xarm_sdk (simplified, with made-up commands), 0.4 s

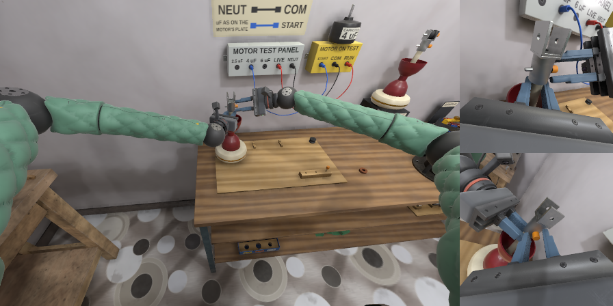R 857 -118 303, 29 92 -26, 64 2 77, 26. L 861 -89 266, 90 -42 -9, -42 -91 0, 21. Base. Head -6 41. Camera 148 -11 667, 74 -7 -67, -10 -99 0
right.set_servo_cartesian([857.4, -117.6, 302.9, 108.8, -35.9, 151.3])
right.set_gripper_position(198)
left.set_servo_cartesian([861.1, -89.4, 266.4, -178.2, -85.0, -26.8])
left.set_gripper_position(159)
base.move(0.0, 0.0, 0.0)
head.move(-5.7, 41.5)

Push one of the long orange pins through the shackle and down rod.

right.set_servo_cartesian([857.8, -121.4, 303.2, 108.7, -36.0, 151.3])
right.set_gripper_position(197)
left.set_servo_cartesian([861.2, -89.4, 265.7, -178.2, -84.9, -26.8])
left.set_gripper_position(83)
head.move(-5.8, 41.5)
